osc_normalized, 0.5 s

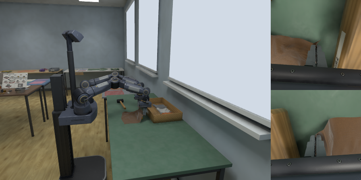R 625 -169 75, -7 0 -100, -100 -1 7, 2. L 623 78 74, -7 0 -100, 100 1 -7, 2. Base. Camera 260 -1587 688, 19 95 -25, 98 -19 0

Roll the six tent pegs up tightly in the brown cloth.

[0.054, 0.003, -0.124, -0.001, 0.035, 0.001, 1.00, 0.049, 0.003, -0.125, -0.001, 0.031, 0.001, 1.00, 0.000, 0.000, 0.000]
